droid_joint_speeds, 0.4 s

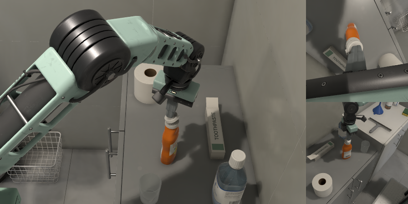R joints -24 46 22 87 -15 52 -17, 652 245 209, -7 3 -100, -92 38 8, 0. Torso joints 756. Camera 573 -495 1048, 3 68 -73, 100 0 3

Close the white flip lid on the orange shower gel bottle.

[-0.09, 0.05, -0.11, 0.06, -0.13, -0.17, 0.11, 1.00, 0.000]
